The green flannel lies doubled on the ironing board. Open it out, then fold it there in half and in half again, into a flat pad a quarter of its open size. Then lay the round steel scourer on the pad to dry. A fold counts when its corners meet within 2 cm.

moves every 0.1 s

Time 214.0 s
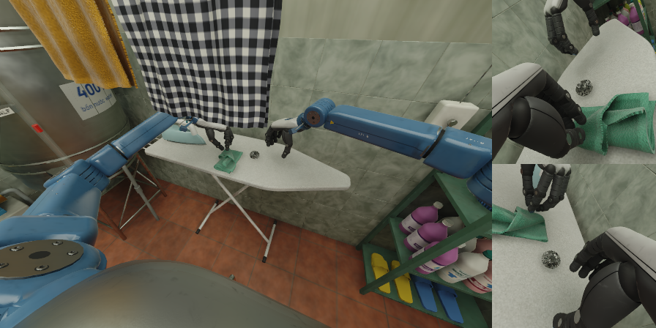C541 R536618416494599508442490581080t521516677i530617678m506617678r482618673l461621655e630554303 L469624431522597504404522481003t519447676i532423680m506422678r482421673l461419655e367594335

L480500495502504483500t501501500i499496499
L482503496501503485500t501504500i499492500m500494500r500494500l500494500
L487506497501502488500t501502501i499497500m500496500r500497500l500496500
L493508497501501493500t500505501i499495500m500494500r500494500l500494500
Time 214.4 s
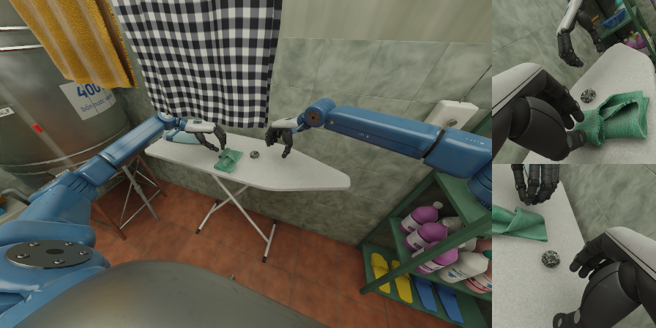C540 R536618416494599508442490581080t521516677i530617678m506617678r482618673l461621655e630554303 L462624430546588507413547488013t520451676i531416678m506417678r482417673l461414655e362600327

L498510498500500497500t500503500i500497500m500497500r500497500l500497500
L501509498500500498500t500505500i500495500m500494500r500494500l500494500
L502510498t501501500i500499500m500498500r500498500l500499500
L502510499500500499500t501503500i500497500m500496500r500496500l500496500
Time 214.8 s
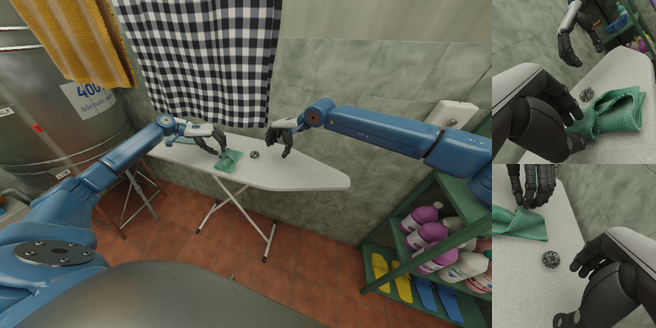C540 R536618416494599508442490581080t521516677i530617678m506617678r482618673l461621655e630554303 L462629430550586507415551488022t521456676i530412678m506412678r482411673l461408655e363603325

L502510499500500499500l500498500
L504508498500500499500t500505500i500495500m500495500r500495500l500494500
L507504498500500499500t500502500i500498500m500498500r500498500l500498500
L510500499t500504500i500496500m500496500r500496500l500496500
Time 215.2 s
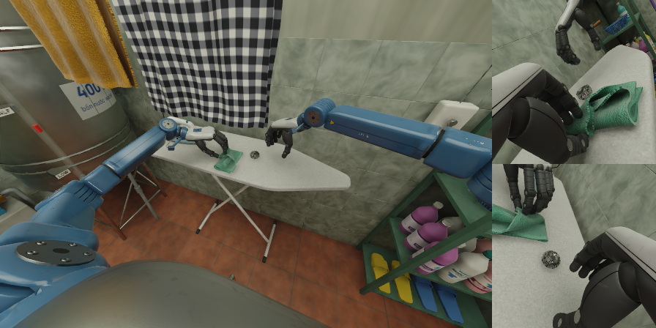C540 R536618416494599508442490581080t521516677i530617678m506617678r482618673l461621655e630554303 L463633430551585507415552488029t521459676i530409678m506409678r482408673l461405655e364606325

L511497499t500501500i500498500m500498500r500498500l500499500e508502507
L512493499t500505500i500495500m500495500r500495500l500495500e507499508
L512491499t500502500i500498500m500498500r500499500l500498500
L511490500t500505500i500496500m500496500r500496500l500496500
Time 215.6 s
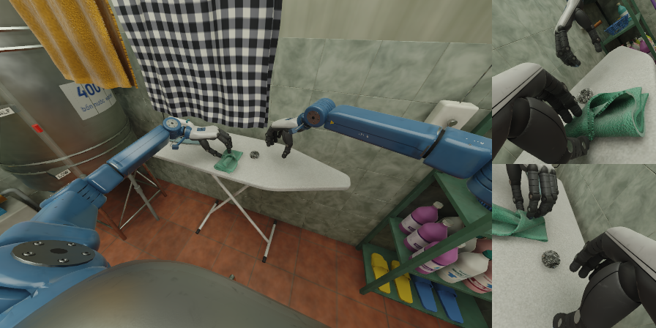C540 R536618416494599508442490581080t521516677i530617678m506617678r482618673l461621655e630554303 L468631430551585507415552488037t521463676i530404678m506404678r482403673l461400655e366606327

L511489500t500502500i499499500m500499500r500499500l500499500
L511489499t501505500i499495500m500495500r500495500l500495500
L511490499t501507500i500493500m500493500r500493500l500493500
L510490499t500508500i500492500m500492500r500492500l500492500
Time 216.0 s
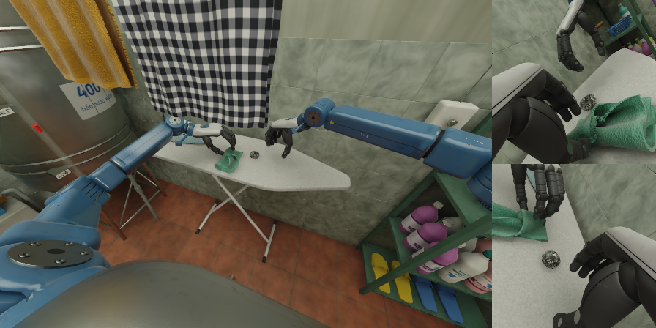C540 R536618416494599508442490581080t521516677i530617678m506617678r482618673l461621655e630554303 L473627431551585507415552488047t521468676i530399678m506399678r482399673l461396655e368605329

L509491499
hold
L502497499t500501500i500499500m500499500r500499500
hold
hold
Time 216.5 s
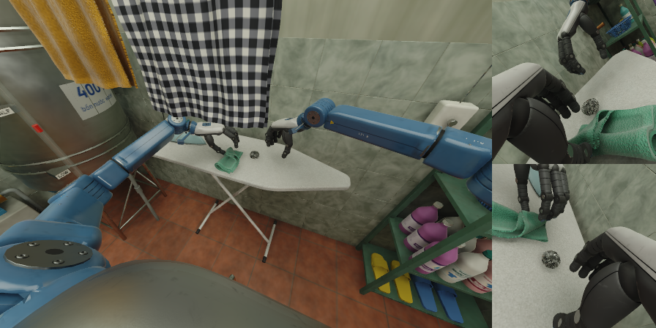C540 R536618416494599508442490581080t521516677i530617678m506617678r482618673l461621655e630554303 L475625431552585507415552488058t521474676i530394678m506394678r482393673l461391655e369605330

hold
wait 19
L505497500500499500500
L510496500500497500500
L512496500501496500500
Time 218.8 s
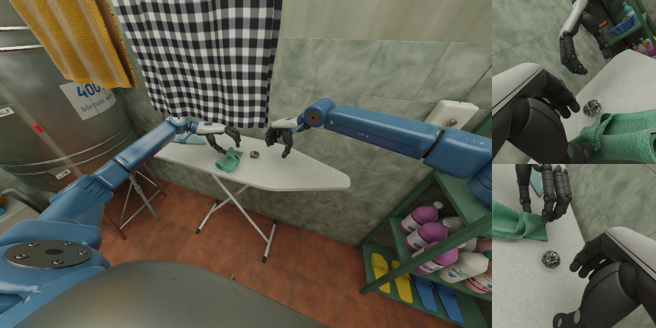C540 R536618416494599508442490581080t521516677i530617678m506617678r482618673l461621655e630554303 L478625432551585508416552486058t521474676i530394678m506394678r482393673l461391655e369605331

L511496501501496500500
L512497502500495500500
L512498502500494500500
L512499502501494500500
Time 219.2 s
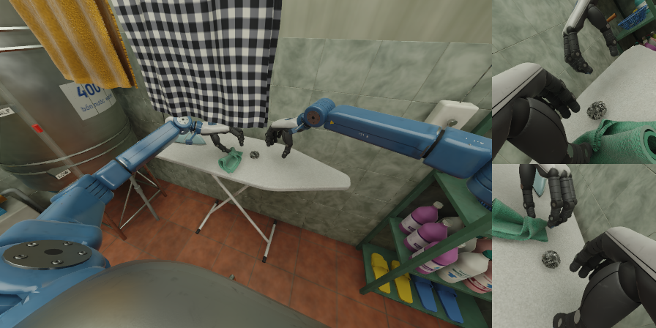C540 R536618416494599508442490581080t521516677i530617678m506617678r482618673l461621655e630554303 L482624433550586512417552479058t521474676i530394678m506394678r482393673l461391655e369605331

L511498502501494500500
L507498501
L503498499
Le502500502
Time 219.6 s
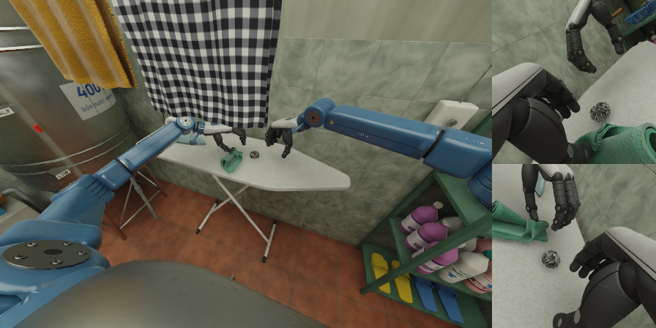C540 R536618416494599508442490581080t521516677i530617678m506617678r482618673l461621655e630554303 L485624434550586514418552476058t521474676i530394678m506394678r482393673l461391655e369605331

hold
hold
hold
Lt501499501
L497499498500501499500
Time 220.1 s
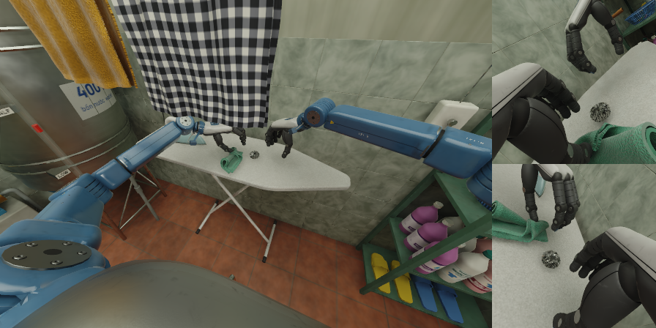C540 R536618416494599508442490581080t521516677i530617678m506617678r482618673l461621655e630554303 L485624434550585515418552476058t521473677i530394678m506394678r482393673l461391655e369604331

L492501496500504499500
L488503495500507500500
L487504494500507501500
L487503495500506500500t500501499
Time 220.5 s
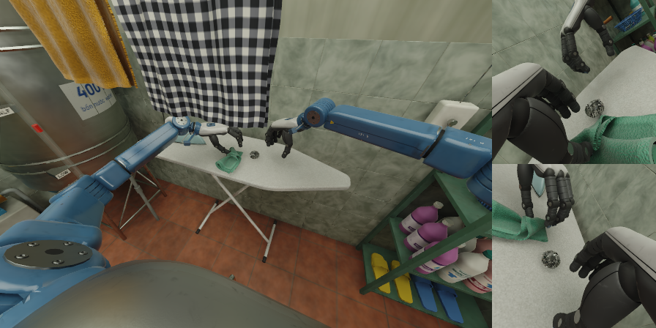C540 R536618416494599508442490581080t521516677i530617678m506617678r482618673l461621655e630554303 L479626432551585511416552484057t522472677i530394678m506394678r482393673l461391655e369606331

L488502496500505500500
L488503497499504501500
L489503497499503501500
L488502499
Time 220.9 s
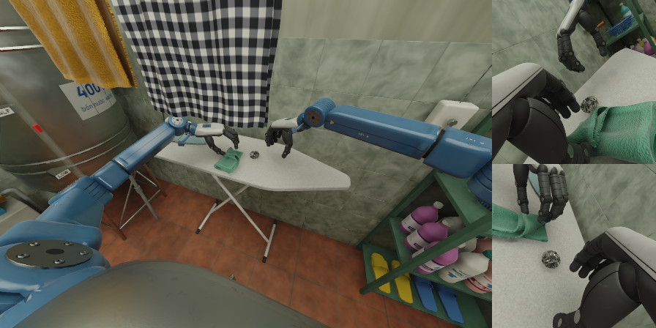C540 R536618416494599508442490581080t521516677i530617678m506617678r482618673l461621655e630554303 L474628431552585507416552488058t522473676i530394678m506394678r482393673l461391655e369606330

L488501499500501500500
L489495499500500500500
L491487498500498500500
L494479495500495501500
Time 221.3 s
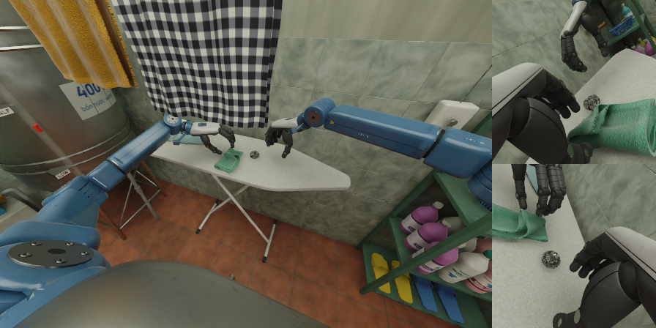C541 R536618416494599508442490581080t521516677i530617678m506617678r482618673l461621655e630554303 L470626431552585508416553487058t522474676i530394678m506394678r482393673l461391655e366605328

L497477490500492502500e482483492
L500478484500489502500e476478487
L505481476499486502500
L508485474499486502500
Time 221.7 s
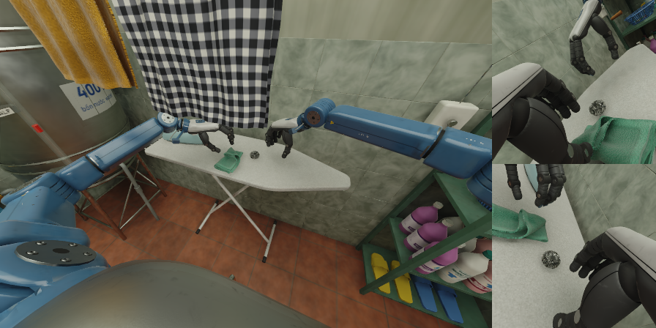C540 R536618416494599508442490581080t521516677i530617678m506617678r482618673l461621655e630554303 L470617425546587516418549470058t522474676i530394678m506394678r482393673l461391655e355594322

L507488477500488502500
L505492484500492501500
L503495492
hold
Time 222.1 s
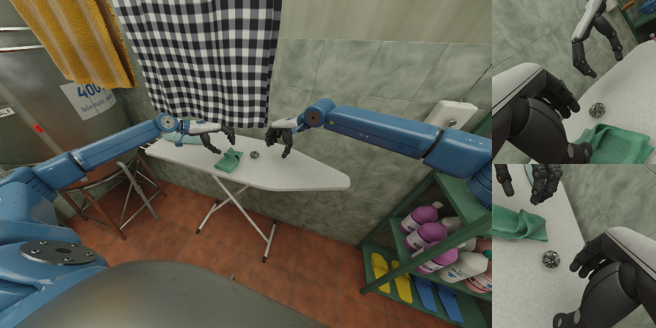C540 R536618416494599508442490581080t521516677i530617678m506617678r482618673l461621655e630554303 L472614420543588520420547462058t522474676i530394678m506394678r482393673l461391655e348585318

hold
hold
R501498498
L501500498501499500500t500499500i500502500m500502500r500502500l500501500
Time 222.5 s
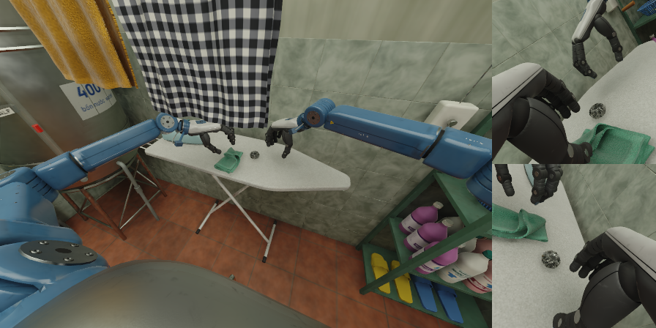C540 R536618416494599508442490581080t521516677i530617678m506617678r482618673l461621655e630554303 L472614420544588520421548463058t522474676i530394678m506394678r482393673l461391655e348585317

L505507497501494499500t500498500m500501500l500502500
L510514496501490499500t500496500i500503500r500503500
L512515495502489499500t500498500m500502500l500502500e498494500
L511513495502489498500i500502500m500501500
